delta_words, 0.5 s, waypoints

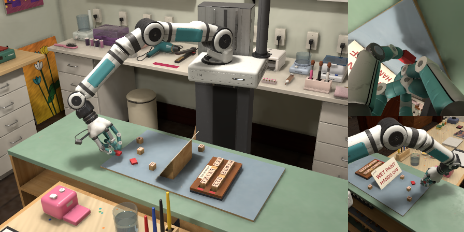R -273 870 1395, 56 81 -20, 40 -4 92, 18, tips 0 -22 147, -14 4 118, 7 13 149, -9 11 147, 20 7 91. Base. Camera 927, -2 46 89, 100 4 0

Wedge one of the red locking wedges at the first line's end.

R right 80 up 37 away 56 tipnear 1 ccw 50 tipleft 11 close 15t500507497i497501496m498494497r500500500l500500502 B500500500
